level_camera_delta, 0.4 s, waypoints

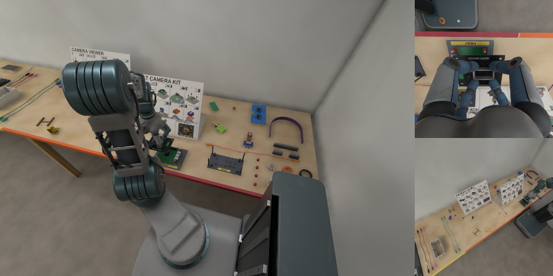R -231 633 509, 0 100 -1, -50 1 87, 39, tips 0 -29 157, 29 0 157, 0 29 157, -30 0 157. Base. Head -74 50. Camera 751, 0 77 64, 100 0 0

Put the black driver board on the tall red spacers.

R499500500500500500485t500506497i493499498m499491496r509499497 B466500499
